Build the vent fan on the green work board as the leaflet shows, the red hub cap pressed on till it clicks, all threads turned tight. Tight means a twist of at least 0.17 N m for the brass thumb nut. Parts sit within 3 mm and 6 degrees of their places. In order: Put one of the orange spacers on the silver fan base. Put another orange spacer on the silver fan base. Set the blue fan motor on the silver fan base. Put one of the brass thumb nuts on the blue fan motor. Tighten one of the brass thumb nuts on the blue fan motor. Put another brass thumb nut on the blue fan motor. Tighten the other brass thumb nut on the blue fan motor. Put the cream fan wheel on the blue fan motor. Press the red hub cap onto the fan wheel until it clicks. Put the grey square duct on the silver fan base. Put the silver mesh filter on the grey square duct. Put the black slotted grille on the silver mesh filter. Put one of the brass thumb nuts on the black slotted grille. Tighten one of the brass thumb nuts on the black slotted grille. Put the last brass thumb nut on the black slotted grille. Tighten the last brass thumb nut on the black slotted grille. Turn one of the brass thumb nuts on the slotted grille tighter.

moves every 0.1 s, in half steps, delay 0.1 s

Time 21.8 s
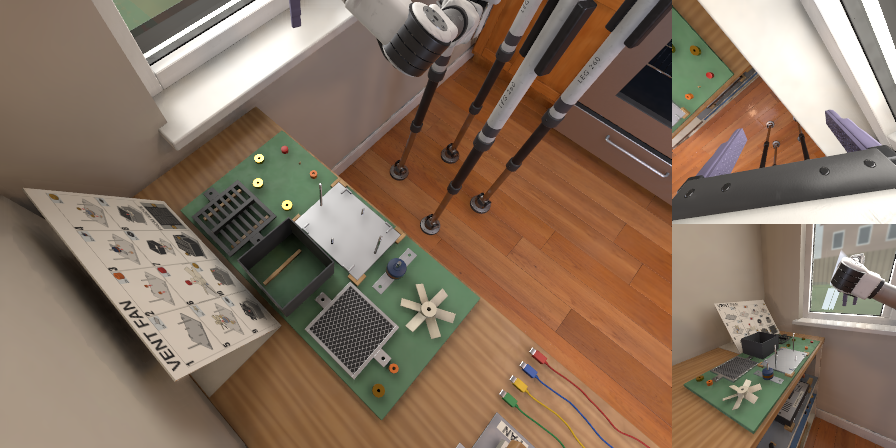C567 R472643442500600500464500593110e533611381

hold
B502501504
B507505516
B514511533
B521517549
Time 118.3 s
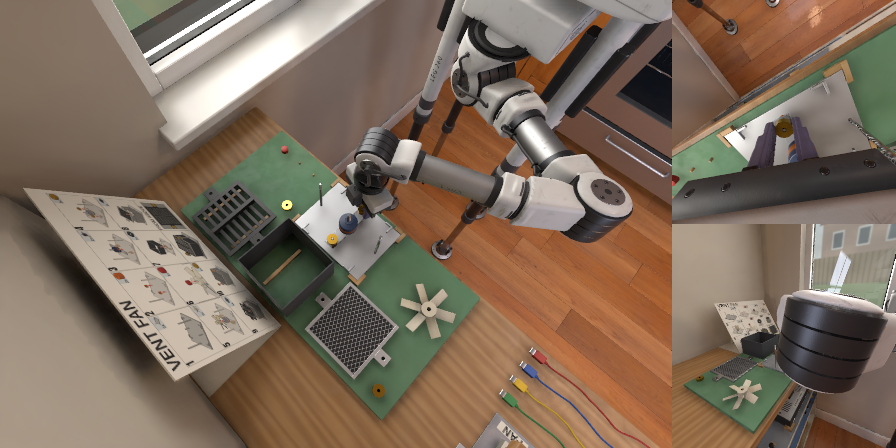C567 R517692340499600500527500404024e604636315

R496500501498622501500e496530495
R496500501498622501500
R496500501498624501500
R496500501498622501500
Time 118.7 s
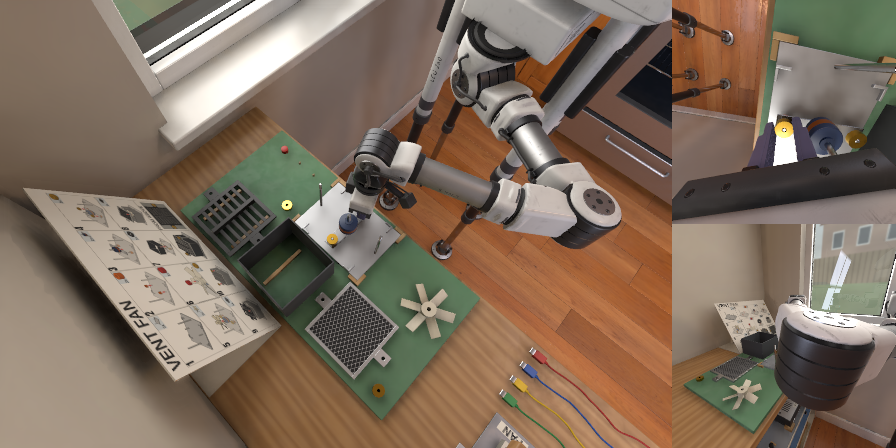C567 R517692340499600500446500416024e603642314

R498500501498622501500
R499500502499622502500
R499500502501624502500
R499500502500624500500
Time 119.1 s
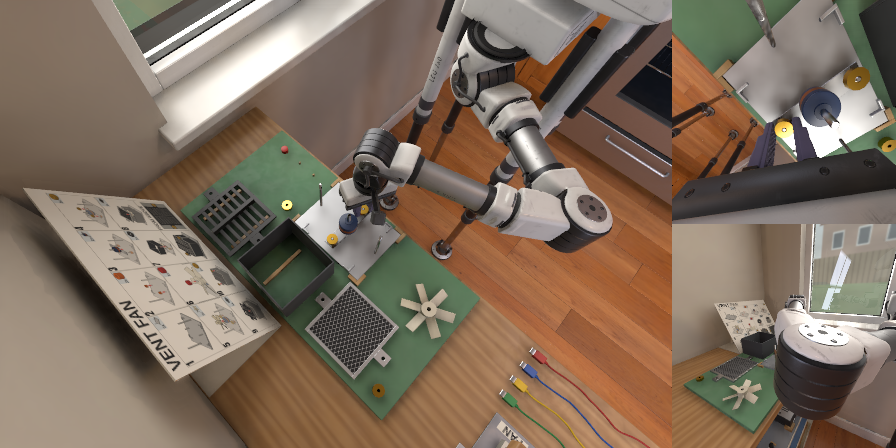C567 R517692340499600500401499484024e603646314

R499500502500622500500e496502499
R499500502500622500500e498486501
R499500502498622501500
R501500502498624501500
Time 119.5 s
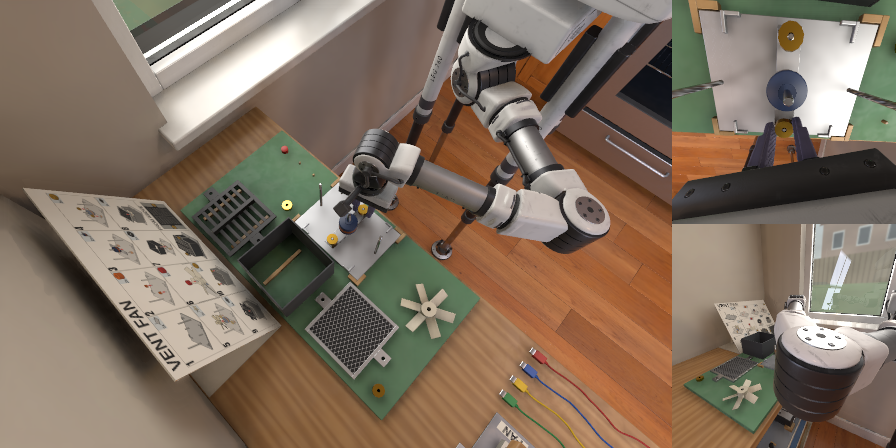C567 R517693340499600500423499564024e602645314

R501500502498624499500
R501500502498622499500
R501500502498614499510
R501500502499576498507
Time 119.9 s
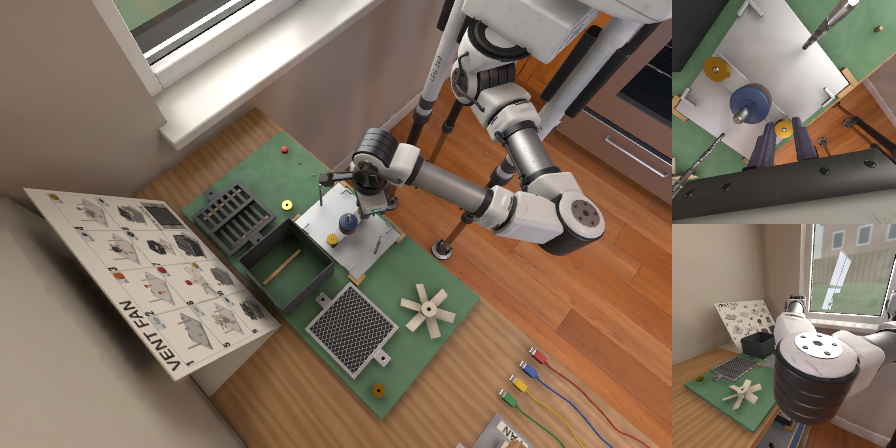C567 R516693340499600500495500600024e602649313

hold
R500500500500506500500
hold
hold
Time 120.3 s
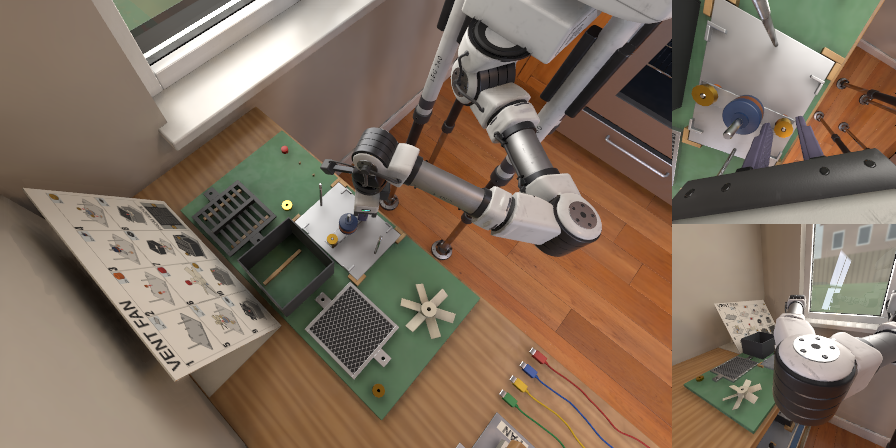C567 R517693340499600500510500600031e601649313

hold
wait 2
R500500500500452500500
R500500500500404500500
R500500500502378499500
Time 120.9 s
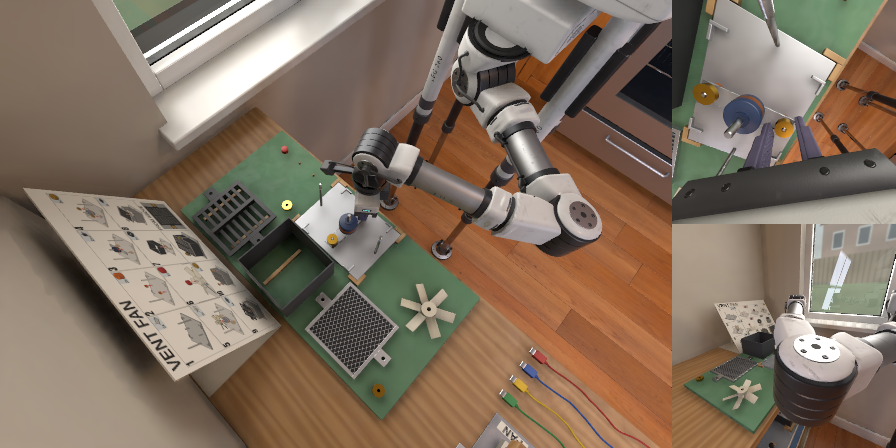C567 R516693340499600500489500599031e602647313

R500500500502378499500
R500500500502376499500
R501500502500376500500e502484501
R501500502501376502500
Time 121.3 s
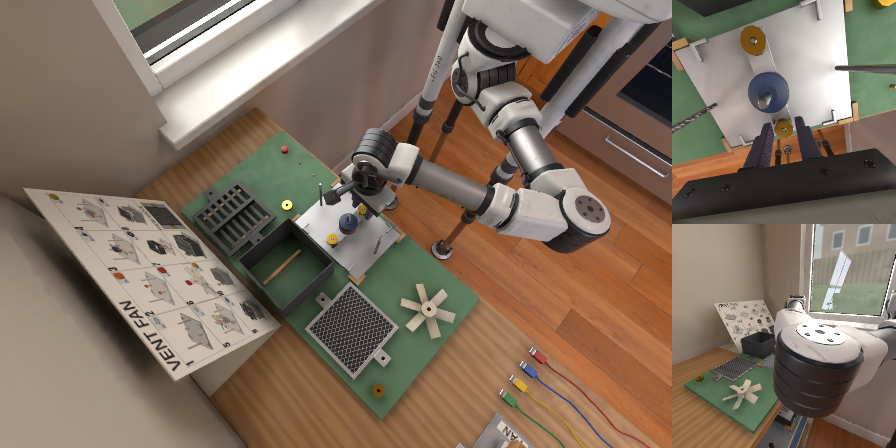C567 R517693340500600501418500557031e602643314

R500500500501376502500
R499500498502376501500
R500500500502376501500
R500500500502376499500
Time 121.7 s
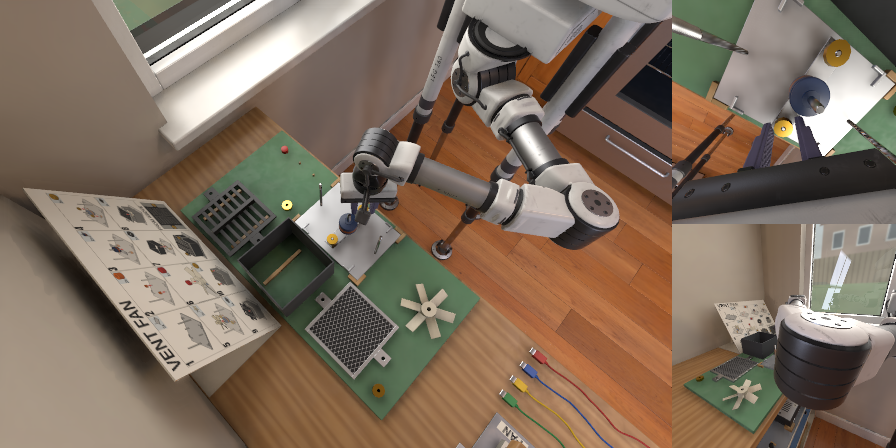C567 R516693340499600501403499476031e603639314

R500500500502376499500
R500500500502378499500
R500500500501378502500
R500498500501376502500
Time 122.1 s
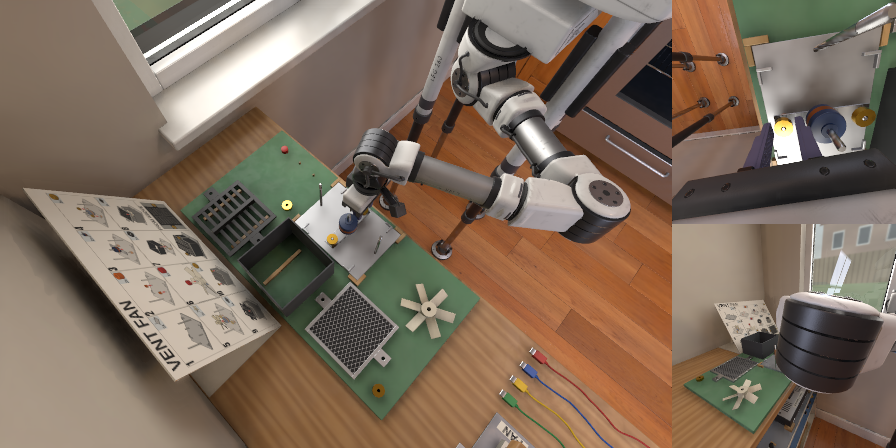C567 R517693340499600500455500411031e604633315

R500500500502376501500
R500500500502376499500e500472506
R500500500502376499500
R500500500500376500500
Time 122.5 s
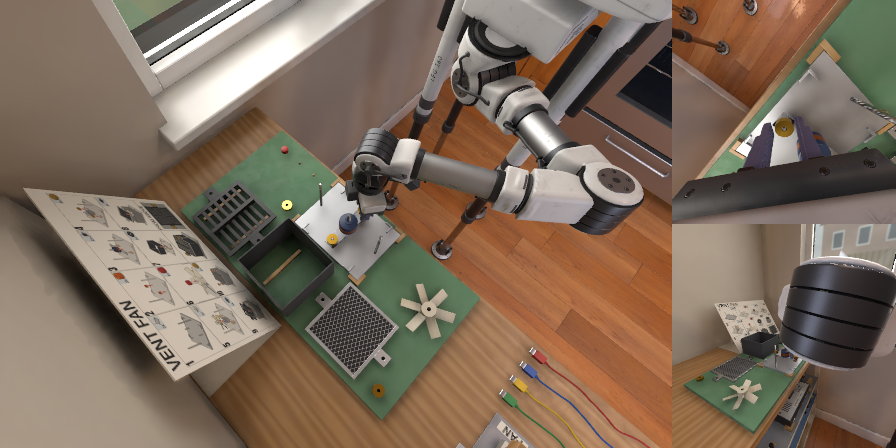C567 R517693340499600500538500407031e604627317

R500500500500376500500
R500500500502376501500
R500500500502384501469e499468511
R500498500500424500500
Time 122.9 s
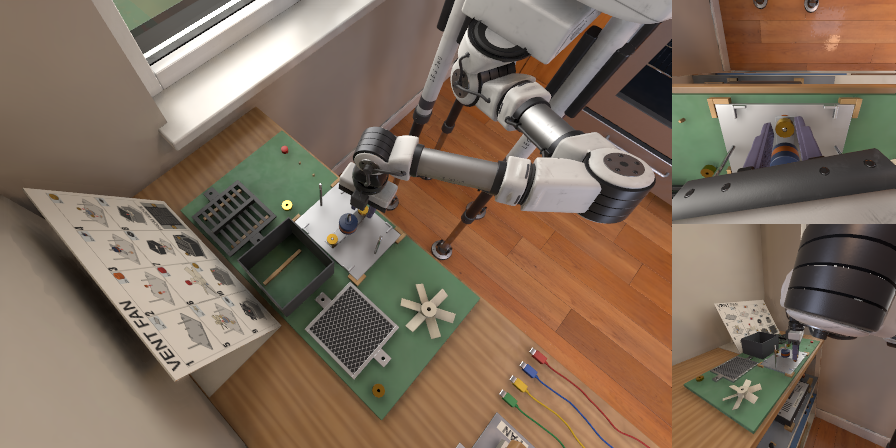C567 R517693340498600500595501468031e604619319

hold
R498500501
R498500501501508502500
R498500501500548500500
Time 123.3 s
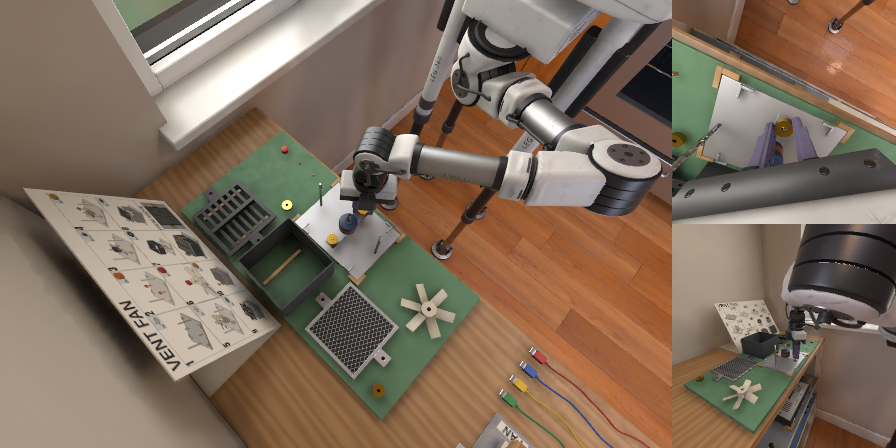C567 R517693340499600499600501491024e603618319

R498500501500592500500
R498500501500620500500
R498500501500626500500
R498500501498626501500e503544489
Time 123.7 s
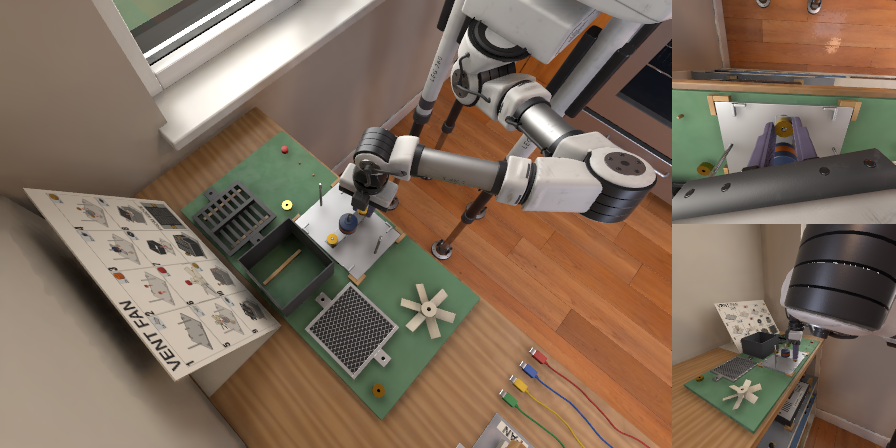C567 R517693340499600500576501435024e604624318

R498500501498626501500
R498500501498626501500
R498500501498626501500
R498500501498626501500
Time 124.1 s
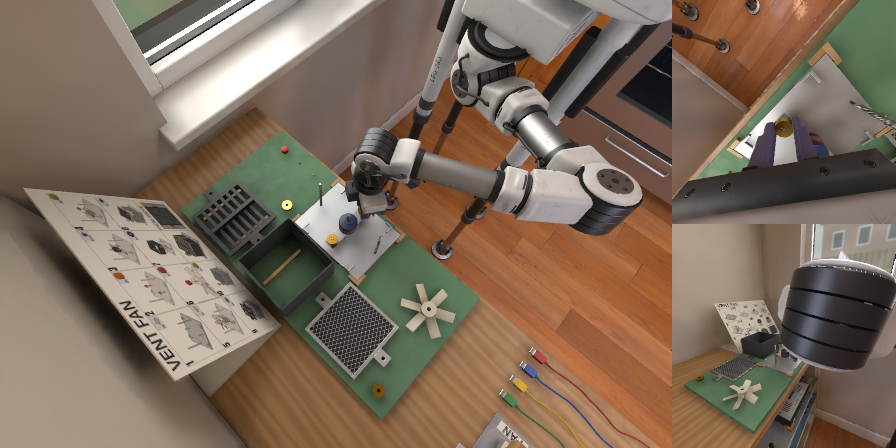C567 R517693340499600500500500400024e604632316

R498500501498628501500
R498500501498628501500
R498500501498626501500
R498500501498626501500
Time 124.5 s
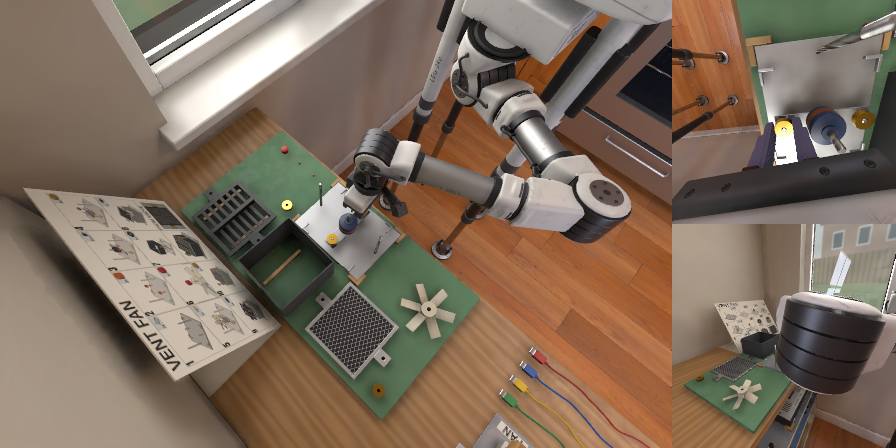C567 R517693340499600501424499435024e604637315

R499500502498618501500
R499500502500578500500
R499500502500534500500
hold
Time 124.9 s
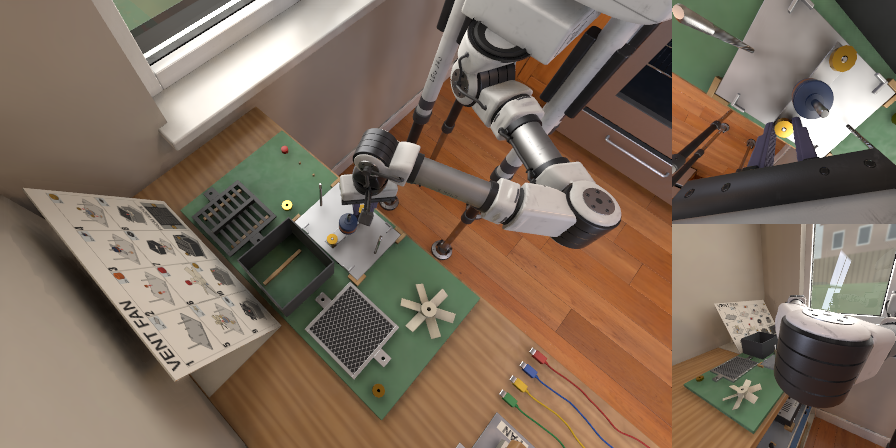C567 R517693340499600500400499495024e603640314

hold
R500500500500538500500
R501500502500576500500
R501500502500596500500
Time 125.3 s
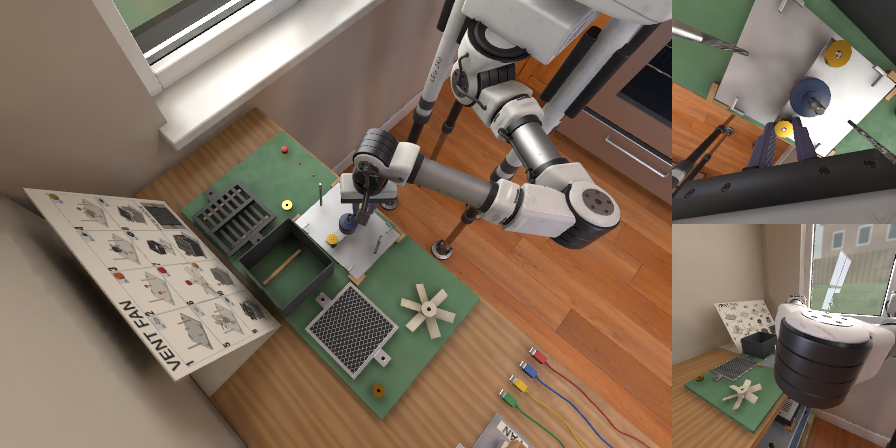C567 R517693340499600500401499511024e603642314

R501500502500598500500
R500500500498598501500
R499500498498590501500
R498500501500558500500
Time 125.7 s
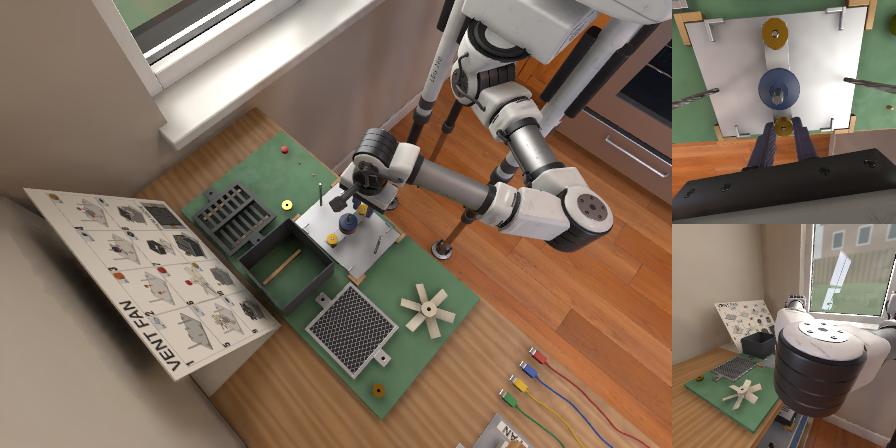C567 R517693340499600500429499570023e602645314

R500500500500526500500
hold
hold
R500500500500550500500
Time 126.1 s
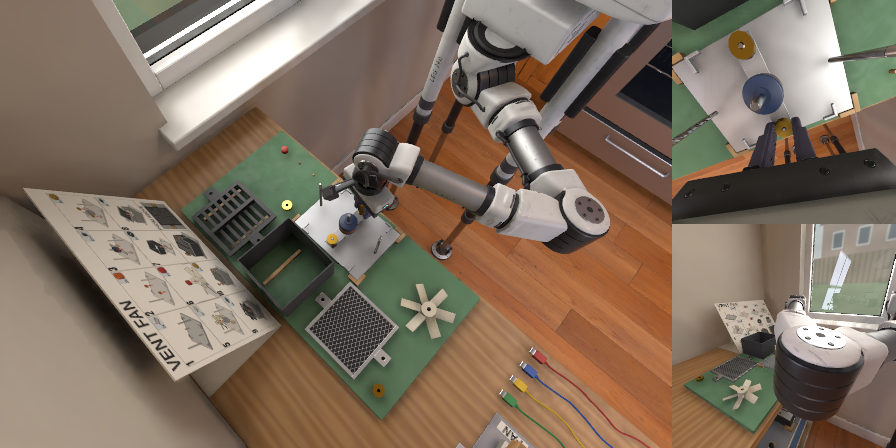C567 R517693340499600500443499582022e602646314

R500500500500590500500
R500500500500576500500
R500500500498534501500
hold
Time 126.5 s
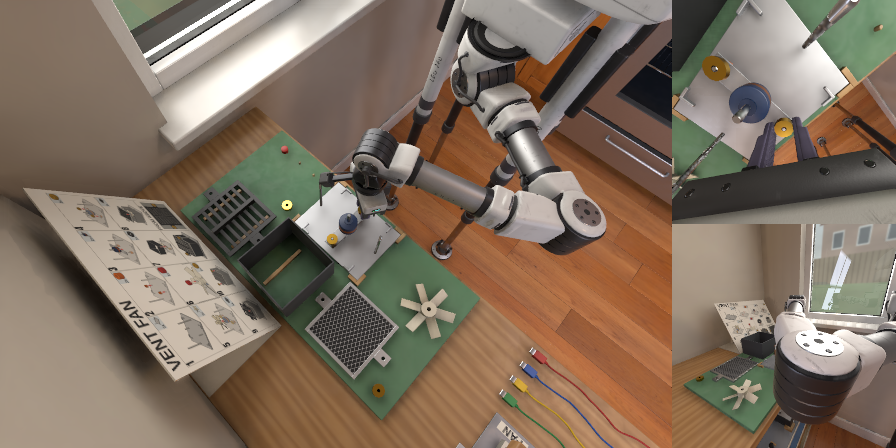C567 R517693340499600500481499598024e602647313

hold
R500500500500502500510
R500500500500502500509
hold
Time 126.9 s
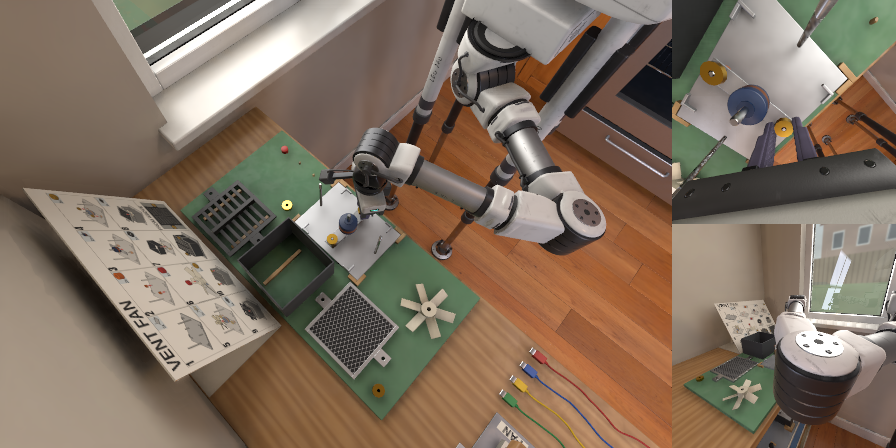C567 R517693340499600500482500598024e602647313

hold
hold
hold
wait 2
R500488500
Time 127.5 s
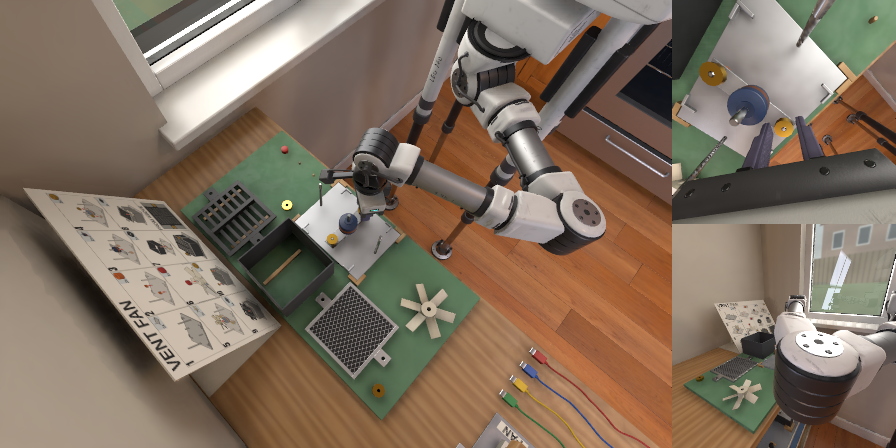C567 R517693340499600500483500599033e602647313

R500472500
R500442500e499440504
R503418495500498500513e507422508
R515402475500486500500
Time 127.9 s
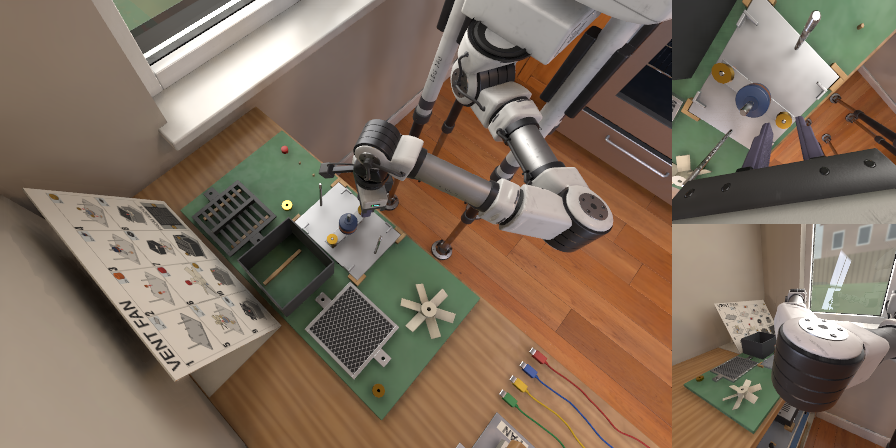C567 R517680340499600500482500598033e602638314

R533408449502470499500e545434526
R550438416502454499500e570436540
R563474396502442499500e579462541
R569498386501436498500e573492535
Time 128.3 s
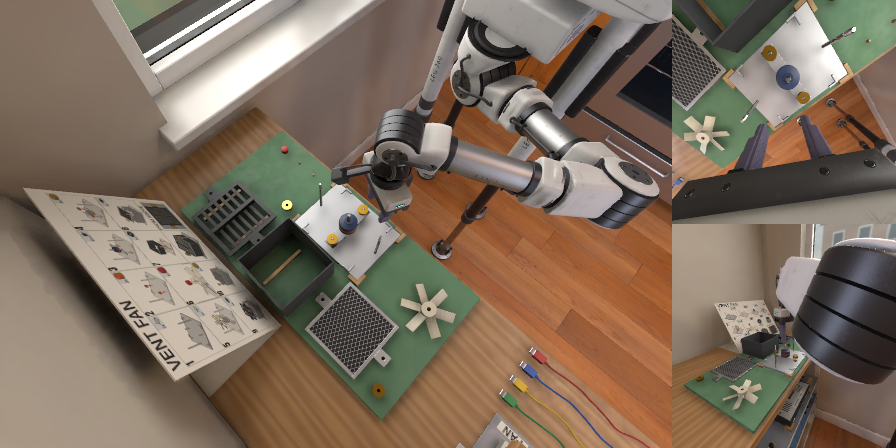C567 R526669326499600500456499590046e614627321

R569502382499436498500e561500530
R570502384499436498500
R570504384500436500500
R569510386500436500500
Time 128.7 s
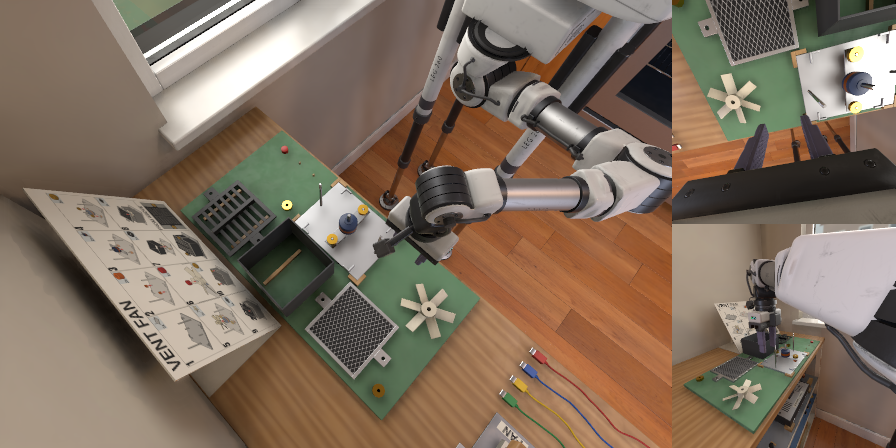C567 R540670302500600501421499561046e625627326

R566520391499440498500
R549552417499454498500
R529586450499472498500
R512594478498488499500
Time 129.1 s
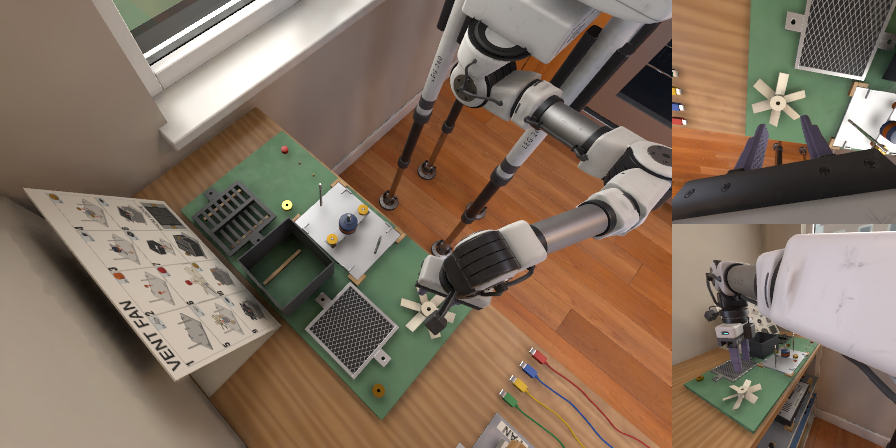C567 R550679285500600502405499533046e628632327

R504576493
R500550500498500501500
R498532501
R498516501
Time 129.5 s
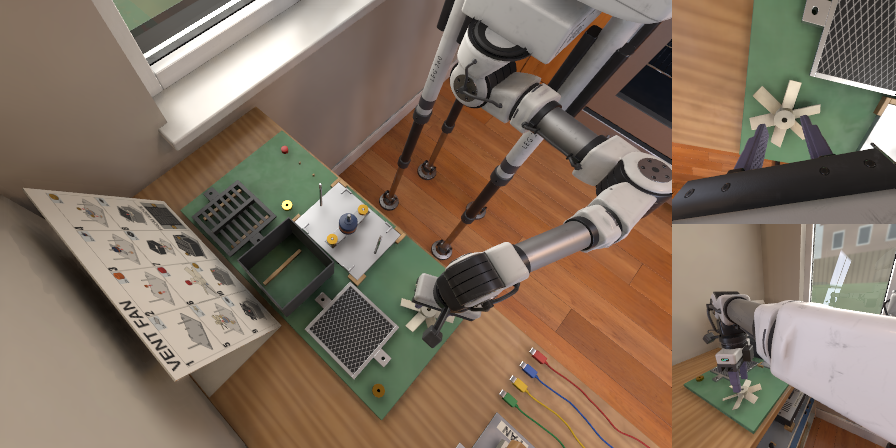C567 R550691284500600501405500531046e629638327

hold
hold
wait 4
R500508500
R501516502
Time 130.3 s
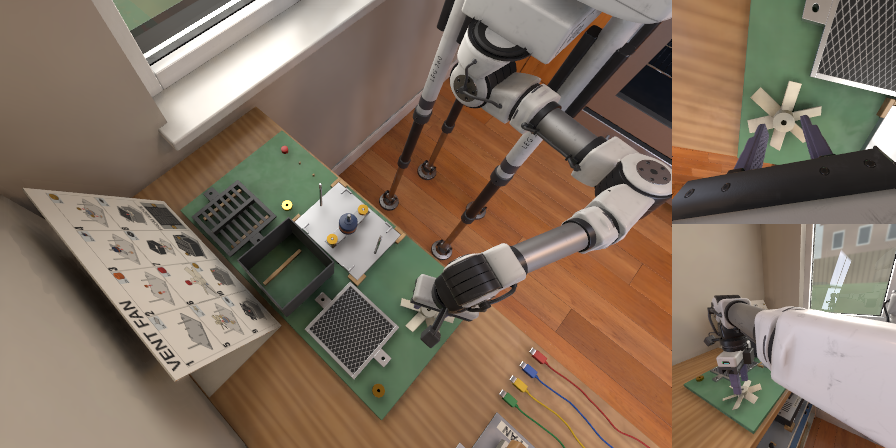C567 R550692284500600501405500531046e629638327

R501520502
R500518500
R500512500
R500506500
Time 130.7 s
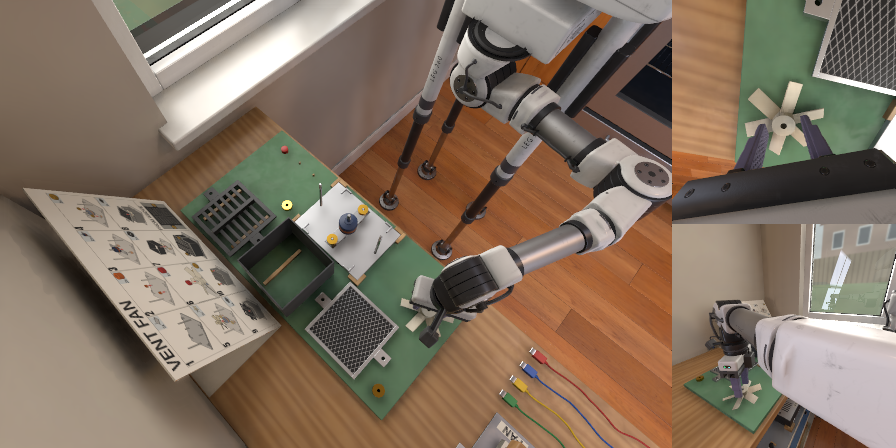C567 R550695284500600501405500531046e629640327

hold
R500500500500500500460
R500500500500500500460
R500500500500500500460
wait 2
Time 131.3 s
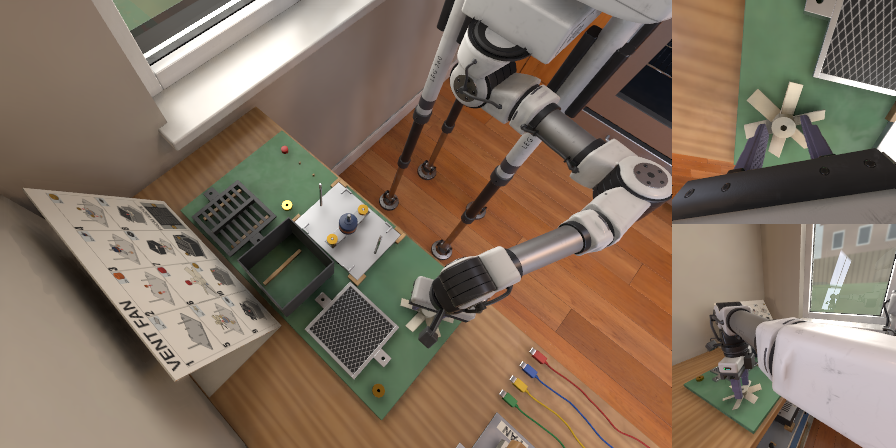C567 R550696285500600501405500531039e629640327

R500500500500500500468
hold
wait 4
R500488500
R500474500
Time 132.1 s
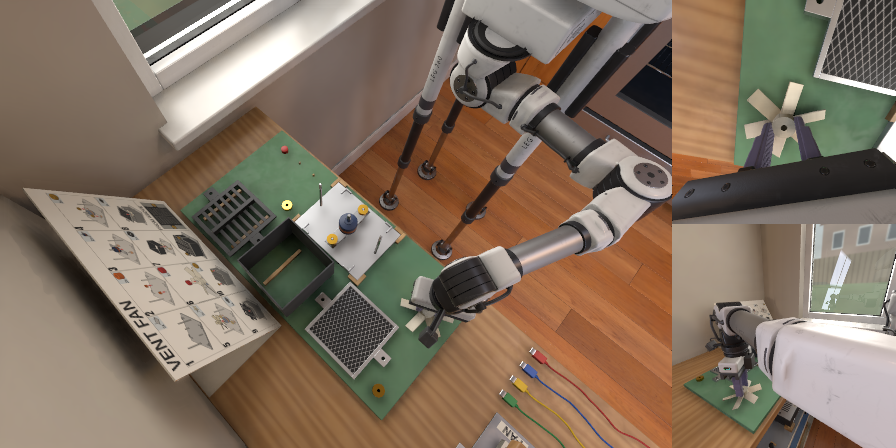C567 R550695285500600501405500531030e629640327

R500446500
R499424502
R491402511500502500500
R478394525502506499500
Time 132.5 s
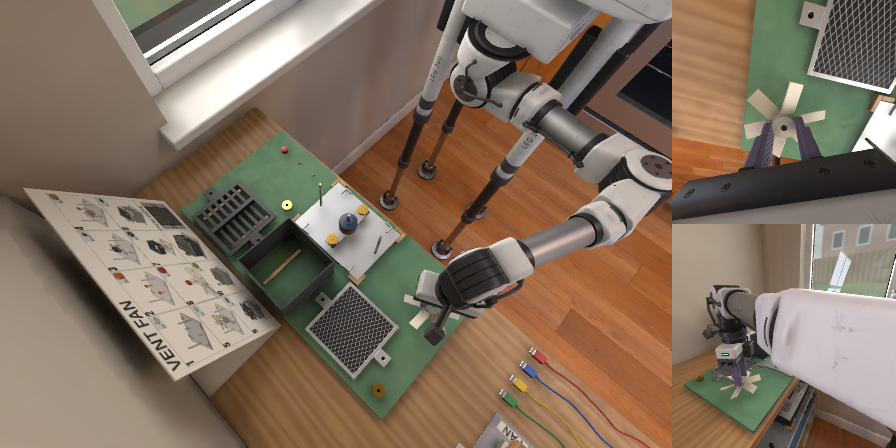C567 R550681285500600500405500532030e629633327

R454412549502514499500
R434440572500522500500
R420468588500526500500
R417478593500526500500
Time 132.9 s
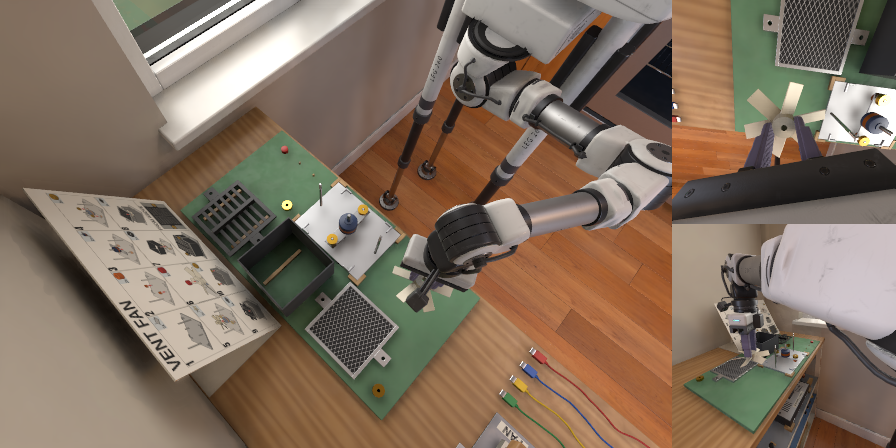C567 R538668298500600500410500544030e622625325

R415484594500526500500e444476479
R415484594501526502500e437476479
R415484594501526502500e427478478
R414486592501526502500e422482477
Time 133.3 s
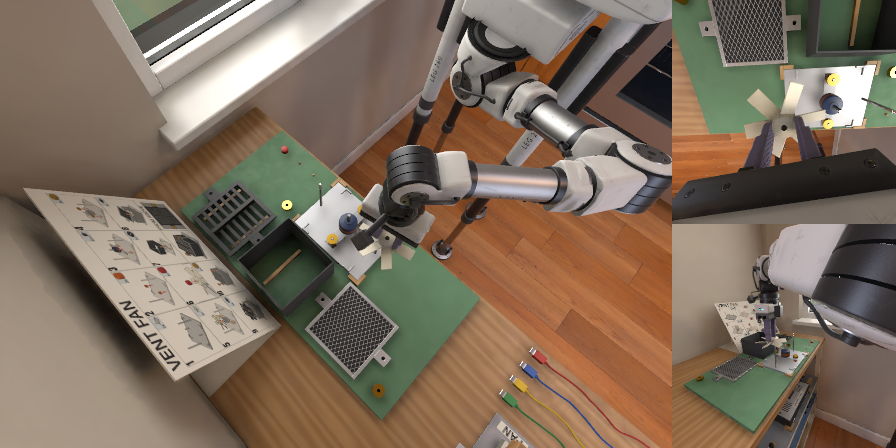C567 R521664317500600500419500559030e610620321

R423500585502524499500e423486479
R435516571502520499500e432494482
R462536542500512500500
R486548517
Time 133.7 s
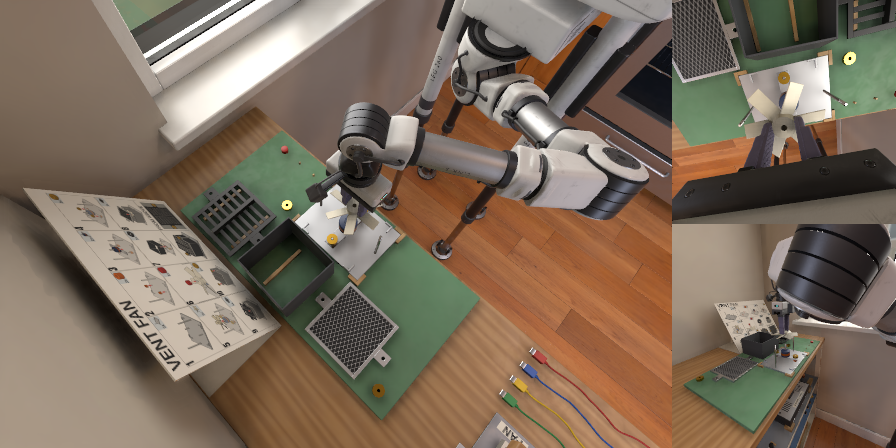C567 R508667331501600500428500570030e596619317

R498542501
R501530498
R499514498
hold
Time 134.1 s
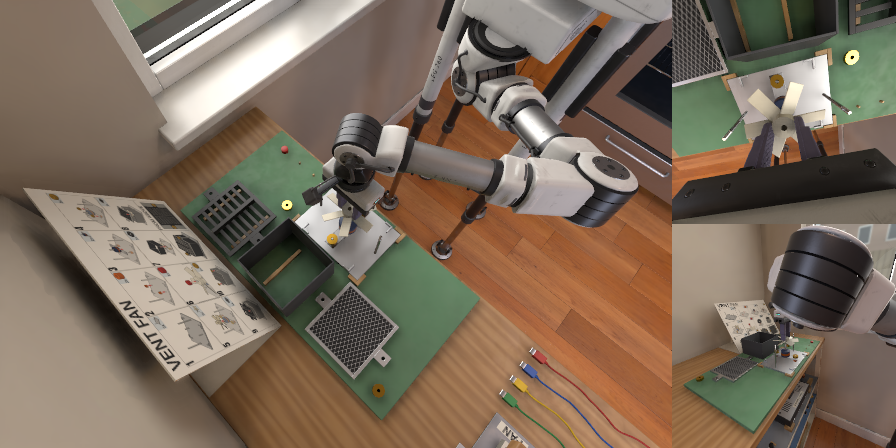C567 R508673331500600500428500570030e596622316

R500500500
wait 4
R500506500500502500500
R499510498
R499514498
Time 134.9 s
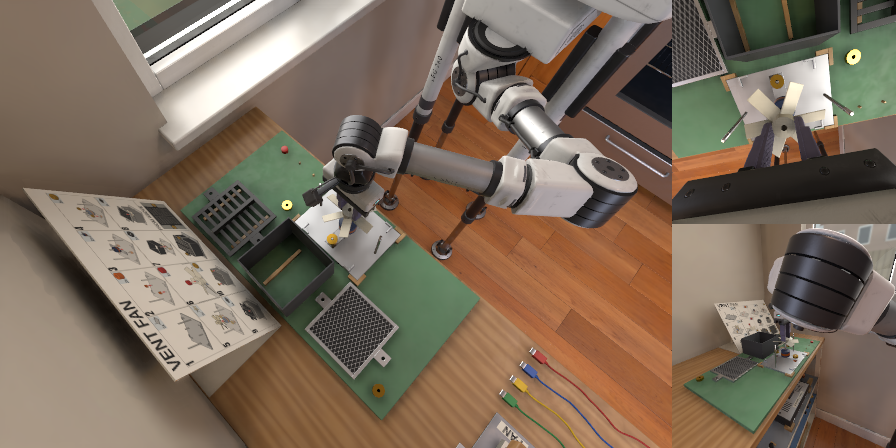C567 R508674331500600500429500570030e596622316

R500512500
R500508500
R500504500
hold
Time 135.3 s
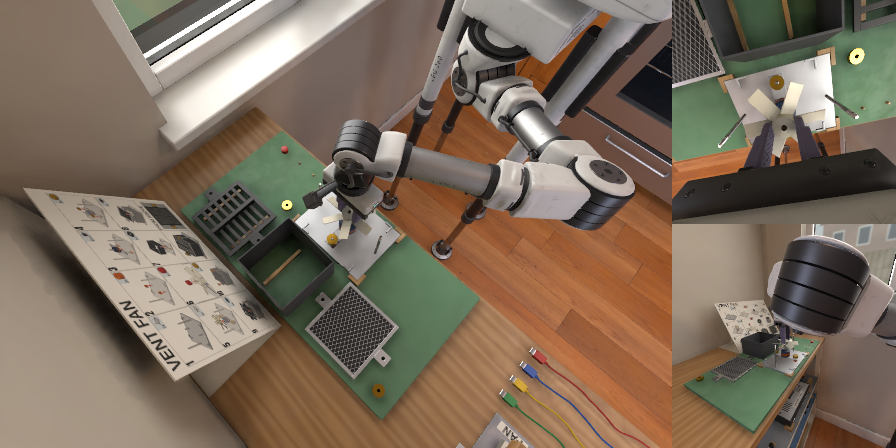C567 R508676331500600500429500570030e596623316

hold
hold
R500506500
R500514500
R500524500
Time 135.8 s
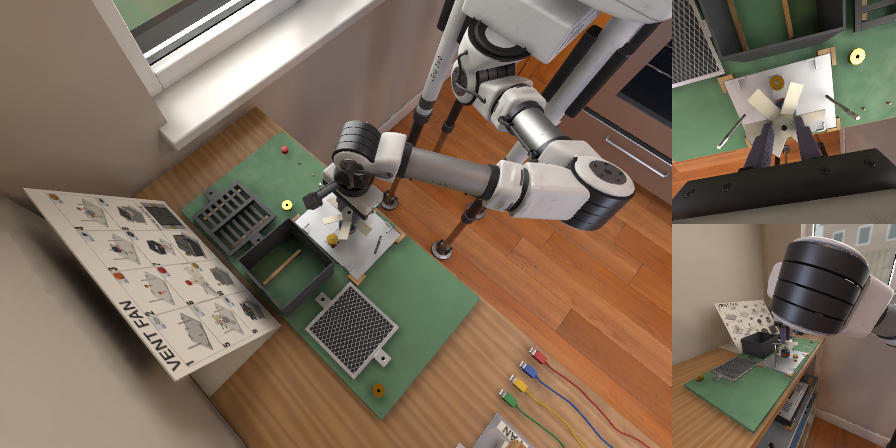C567 R508678331500600500429500570030e596624316

R500526500
R500522500
R500514500
R500508500
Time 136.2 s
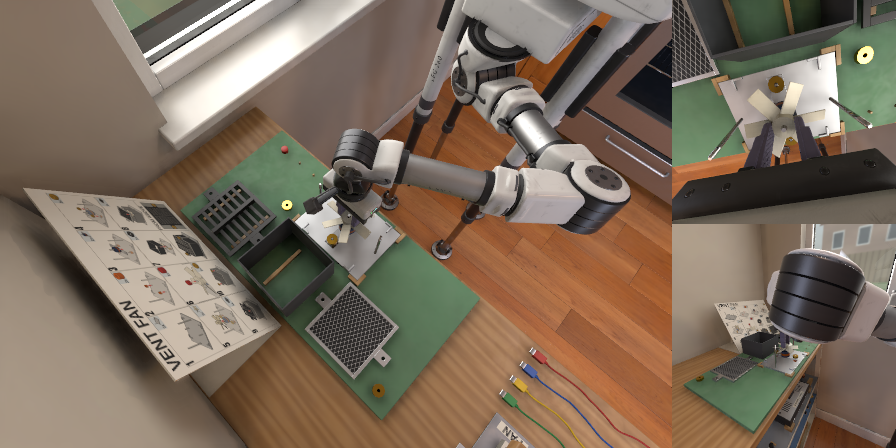C567 R508682331500600500429500570030e596626315

hold
hold
R500502500500500500510
hold
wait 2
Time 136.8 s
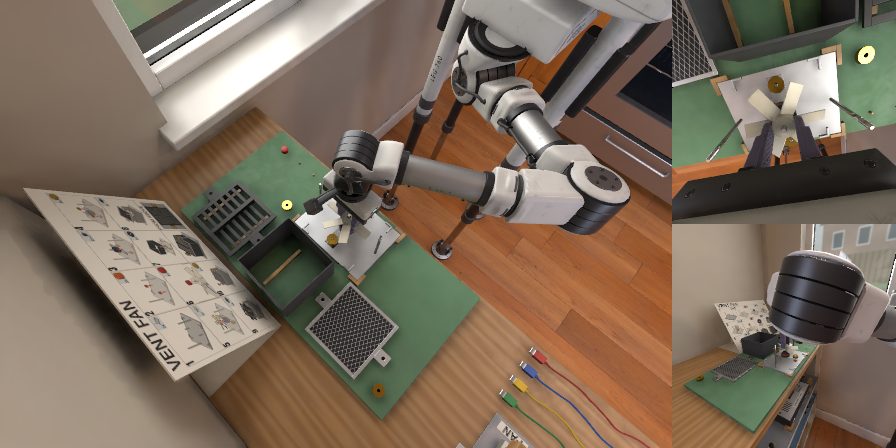C567 R508682331500600500429500571039e596626315

hold
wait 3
R500488500
R500472500
R500444500
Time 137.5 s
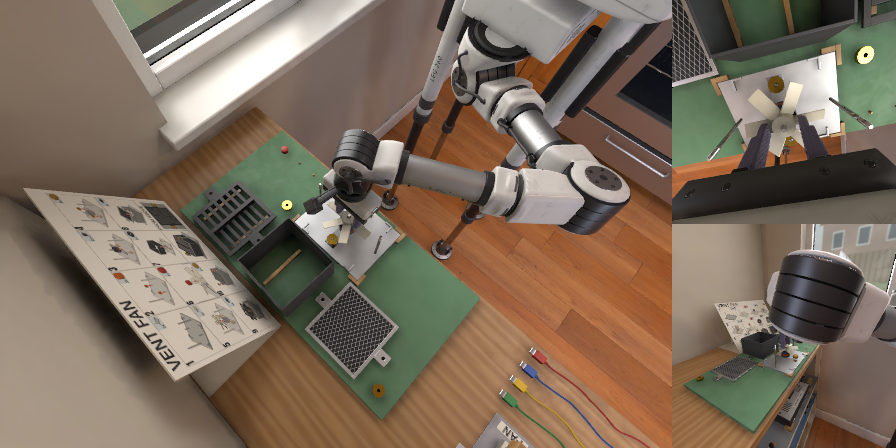C567 R508680331500600500429500571040e596625315

R498426507502500499492
R478422531
R457436559500498500500
R437474585500496500500
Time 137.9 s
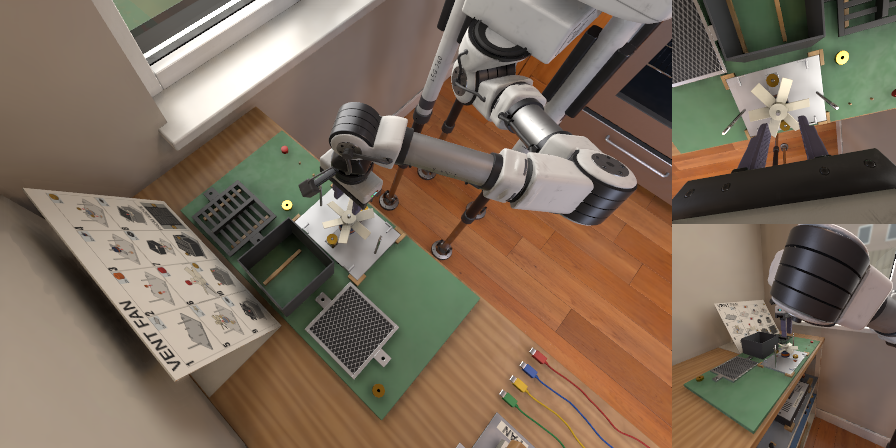C567 R504666336500600500429500570040e591618317

R428510596500494500500e403492495
R425532601502494499500e390516493
R425536601502494499500e385516500
R425536601501494502500
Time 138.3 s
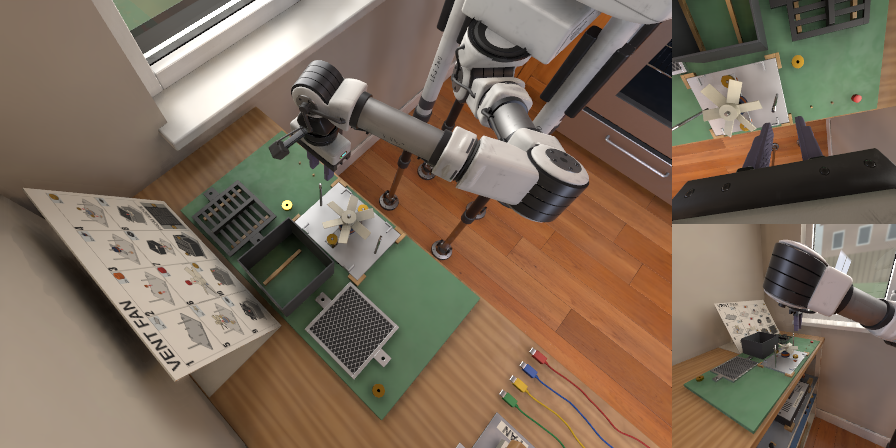C567 R489670356501600501426500567032e570618316

R425534601501494502500
R425534601
R427538599500496500500
R437552583500496500500
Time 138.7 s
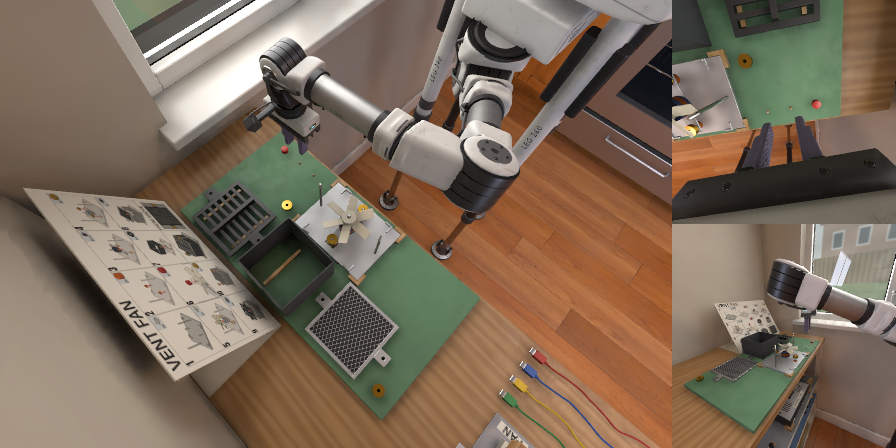C567 R475677376501600500424500565032e546618322

R452566564501496502500
R475570535
R491562511
R500546500
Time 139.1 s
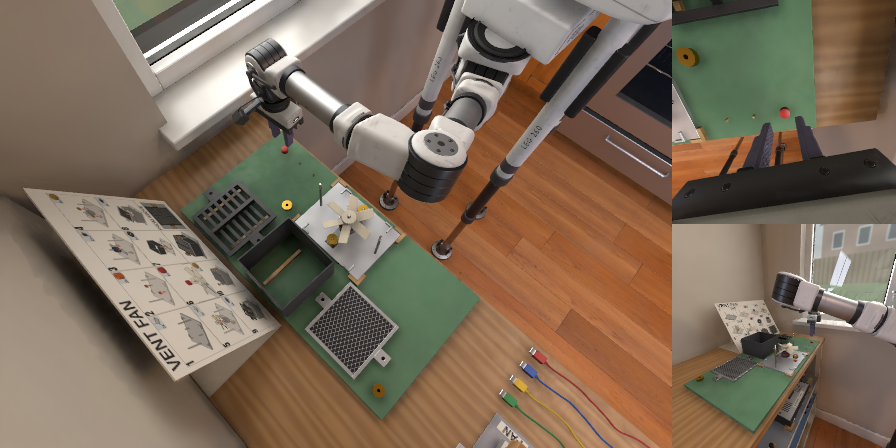C567 R468690385501600501422500563032e536623326

R499530498
R500514500
hold
hold
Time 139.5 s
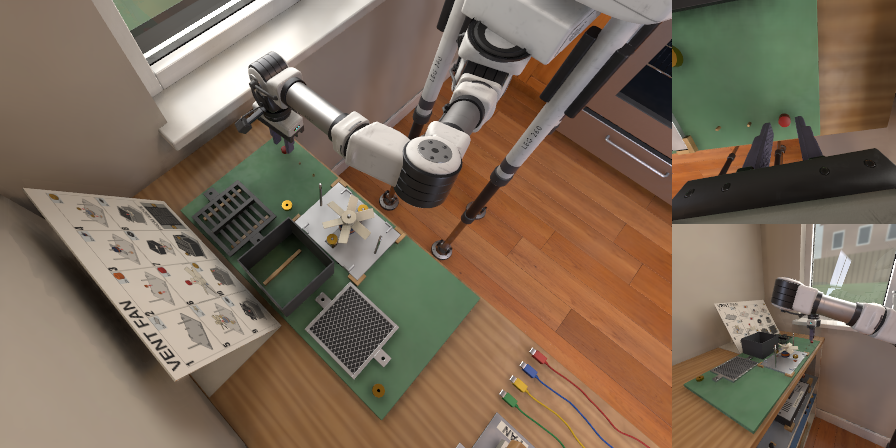C567 R468694385500600501423500563032e535625325

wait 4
R500510500
R498520501
R498528501
R500524500
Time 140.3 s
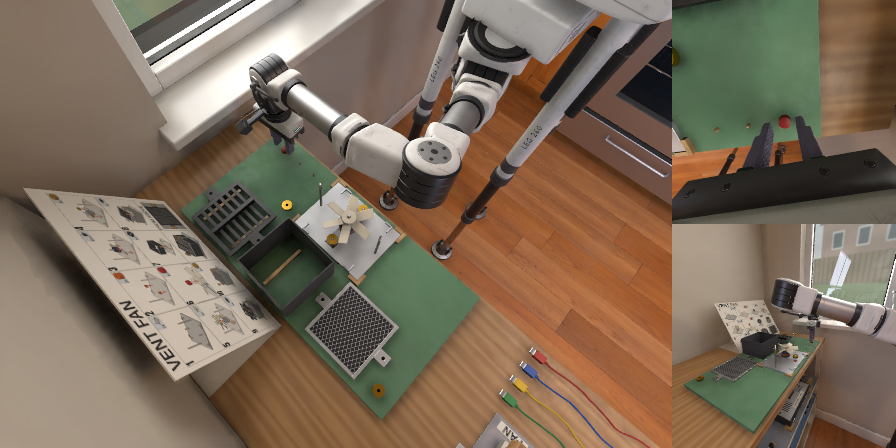C567 R468696385500600501423500563032e535626325

R500516500
hold
hold
R500500500500500500468
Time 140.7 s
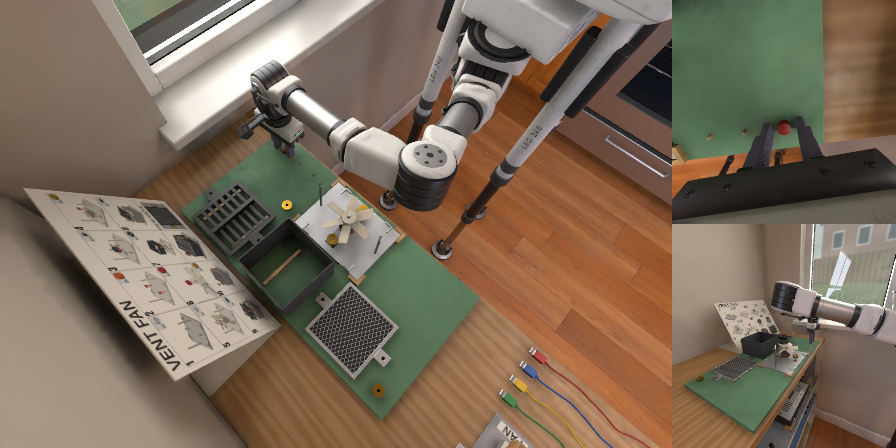C567 R468699385500600501423500563032e534627325

hold
hold
hold
hold
hold
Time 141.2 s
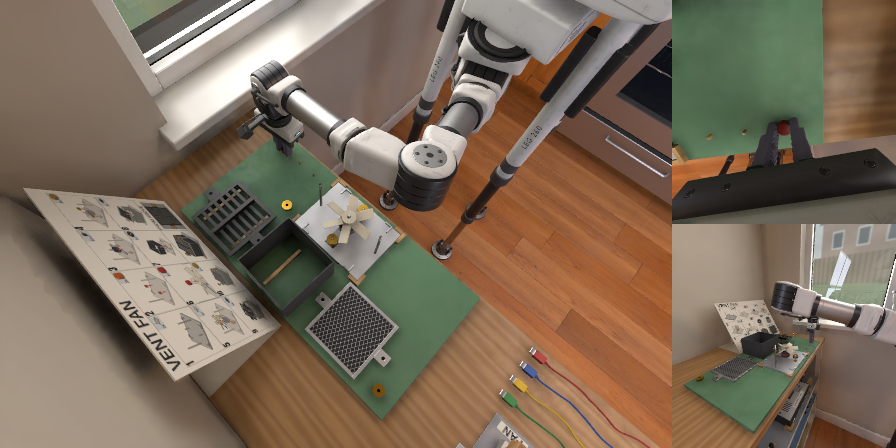C567 R468699385500600501423500563017e534627325

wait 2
R500488500
R502472499
R507448490
R518432476
R536426452
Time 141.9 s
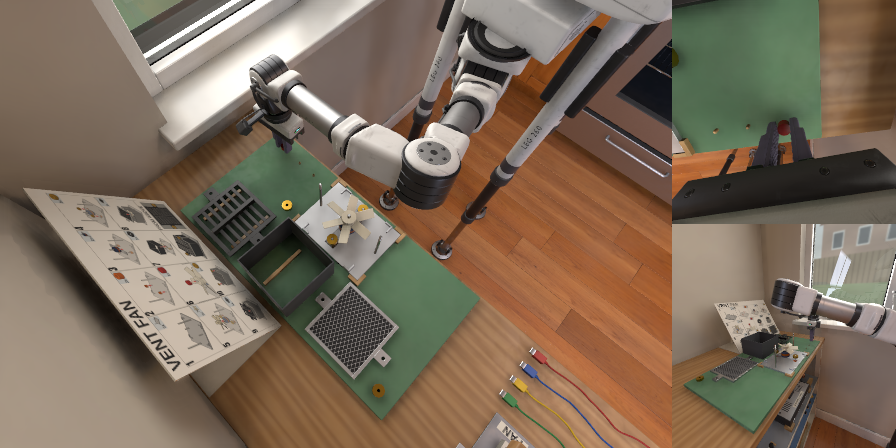C567 R469692384500600501423499563017e538623324

R554432428
R566440412
R570448406
R570452404
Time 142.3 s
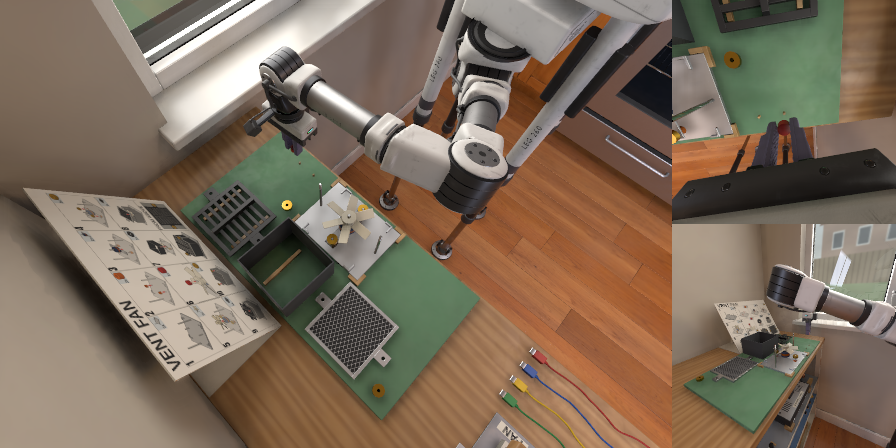C567 R480678369500600501422499563017e558619318

R572452404
R572452404e606494492
R572452404e602492499
R570452404
